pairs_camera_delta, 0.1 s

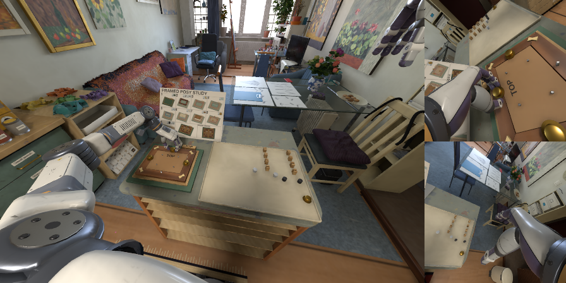R 373 -181 292, 0 75 66, 42 -60 68, 96, tips 15 -12 123, 21 106 124, 4 106 125, -13 107 122, -28 104 102. L -220 39 780, -1 76 66, -100 -7 5, 29, tips 15 -25 124, 24 -69 126, 6 -69 125, -10 -40 64, -22 -40 58. Base. Head 25 41. Camera 599, 0 -75 -66

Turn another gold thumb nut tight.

R: position x=+0 y=+0 z=-1 | L: position x=+1 y=-1 z=-2 rotation rx=+0.5 ry=-20.3 rz=-18.5 grip=+1 thumb thumb_x=+0 thumb_y=+0 thumb_z=+0 index index_x=+0 index_y=-1 index_z=+0 middle middle_x=+0 middle_y=+0 middle_z=+0 ring ring_x=+0 ring_y=+0 ring_z=+2 little little_x=+0 little_y=+0 little_z=+2 | base forward=+0 left=+0 turn_left=+0.0
